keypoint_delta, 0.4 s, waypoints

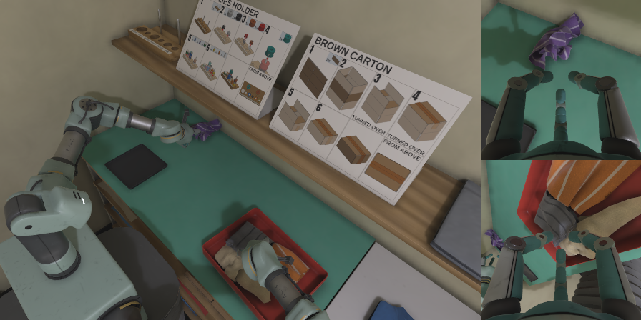R 106 912 477, 6 85 52, -56 46 -69, 29, tips 0 -23 146, 19 12 147, -20 11 146. L -166 918 1042, 20 67 71, 94 -35 6, 29, tips 0 22 147, 19 -12 146, -19 -12 146. Base. Camera 1043, 4 71 70, 100 -6 0

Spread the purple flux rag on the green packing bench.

R500500500498502497503498503t500501500i500500500m501500500 L489518540487490514499492508t500500500i500500500m500500500 B500500500
